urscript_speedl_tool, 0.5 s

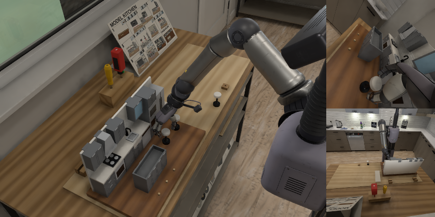R -24 897 810, 0 100 0, -85 0 -52, 49, tips 13 9 105, 20 70 105, 5 70 105, -8 34 55. Base. Camera 993, -3 69 72, 100 4 0

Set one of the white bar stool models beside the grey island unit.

speedl(in_tool([0.001, 0.001, 0.001, 0.00, 0.00, 0.00]), a=5)
rq_move(141)
set_thumb([0.000, 0.013, 0.000])
set_index([0.001, -0.016, 0.000])
set_middle([0.000, -0.016, 0.001])
set_ring([0.000, 0.000, 0.000])
set_base([0.000, 0.000, 0.000])
